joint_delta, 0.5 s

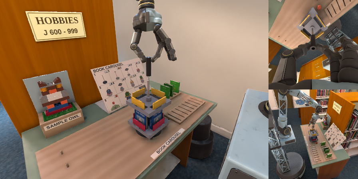R joints -27 6 -32 120 11 64 131, 509 5 378, -15 13 -98, -79 -61 4, 15, tips 0 -20 175, 30 95 176, 0 18 177, -30 95 176. Torso joints 550. Camera 182 450 499, 62 -66 -43, -74 -67 -5

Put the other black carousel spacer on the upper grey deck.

R505512500505510491488485t500518493i500500500m500474488r500500500
